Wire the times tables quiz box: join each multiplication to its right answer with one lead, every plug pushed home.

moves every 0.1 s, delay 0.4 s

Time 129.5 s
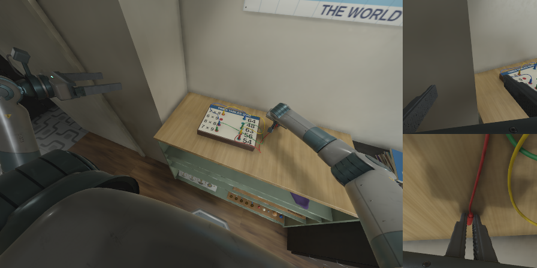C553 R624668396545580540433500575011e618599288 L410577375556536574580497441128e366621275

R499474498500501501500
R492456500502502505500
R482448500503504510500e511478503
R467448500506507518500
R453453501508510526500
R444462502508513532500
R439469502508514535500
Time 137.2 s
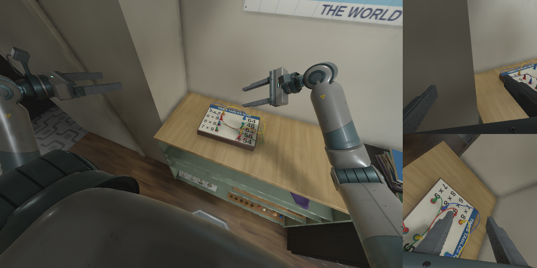C553 R550598377441567546499442582067e619603284 L410577375556536574580497441128e366621275

R510465482512488486500
R506478488507492491500
hold
hold
hold
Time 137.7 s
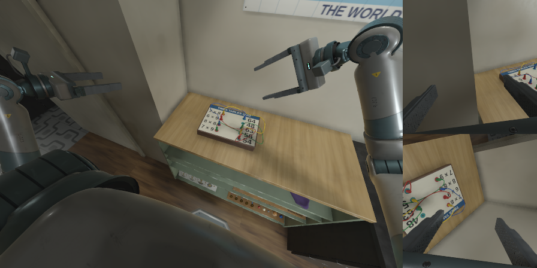C553 R557574367450570552459429556100e630585285 L410577375556536574580497441128e366621275

hold
hold
hold
hold
hold
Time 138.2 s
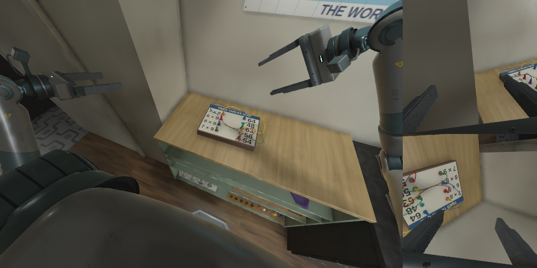C553 R558568364452570553449429549100e632580285 L410577375556536574580497441128e366621275

hold
hold
hold
hold
hold
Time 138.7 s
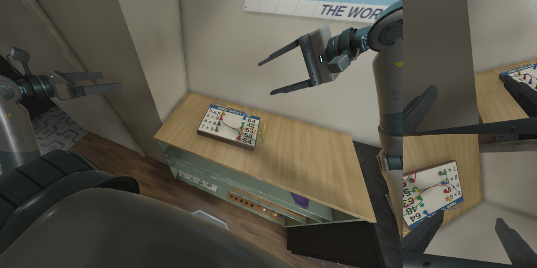C553 R558568364452570553449429549100e632580285 L410577375556536574580497441128e366621275

hold
hold
hold
hold
hold
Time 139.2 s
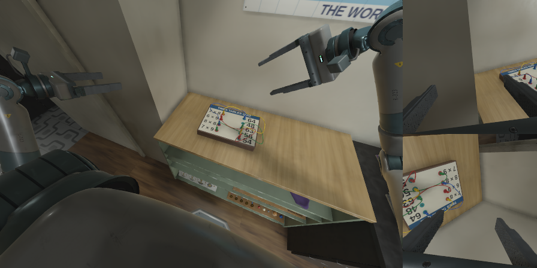C553 R558568364452570553449429549100e632581285 L410577375556536574580497441128e366621275

done
